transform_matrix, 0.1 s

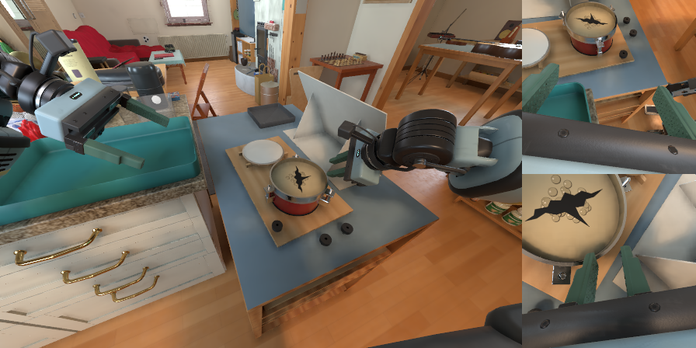R 545 -250 139, 60 20 -78, 78 -38 50, 28. L 527 157 275, -6 -83 -56, -99 13 -10, 110. Base. Head -7 44. Camera 221 -11 453, 72 -9 -69, -13 -99 0
right matrix: 0.193 0.777 0.599 0.545 0.903 -0.380 0.202 -0.250 0.384 0.502 -0.775 0.139; gripper: 0.028
left matrix: -0.153 -0.987 -0.056 0.527 -0.549 0.132 -0.825 0.157 0.822 -0.096 -0.562 0.275; gripper: 0.110
base: 0.000 0.000 0.000
head: -0.131 0.764

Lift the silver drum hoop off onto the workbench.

right matrix: 0.432 0.581 0.690 0.566 0.632 -0.741 0.229 -0.247 0.644 0.337 -0.687 0.141
left matrix: -0.154 -0.987 -0.056 0.527 -0.549 0.132 -0.826 0.156 0.822 -0.096 -0.561 0.275
